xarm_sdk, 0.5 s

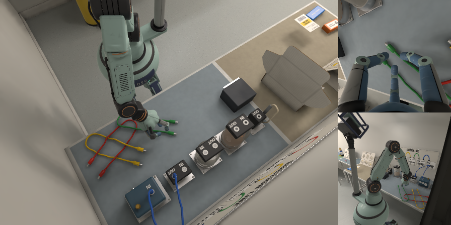R 361 -90 60, 31 36 -88, -58 -66 -48, 30, tips 0 -23 147, 19 11 147, -20 12 146. Base. Camera 670 -241 991, -35 22 -91, 56 83 -2
arm.set_servo_cartesian([361.2, -89.5, 59.8, -151.4, 0.5, -41.5])
arm.set_gripper_position(179)
arm.move_thumb(0.0, -23.2, 146.9)
arm.move_index(19.4, 11.3, 146.5)
arm.move_middle(-20.2, 11.6, 146.3)
base.move(0.0, 0.0, 0.0)

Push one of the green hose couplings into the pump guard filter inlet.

arm.set_servo_cartesian([363.6, -85.8, 49.5, -151.3, 1.0, -42.3])
arm.set_gripper_position(181)
arm.move_thumb(0.0, -23.3, 146.9)
arm.move_index(19.5, 11.2, 146.5)
arm.move_middle(-20.9, 11.8, 146.4)
base.move(-0.2, -0.1, 0.0)
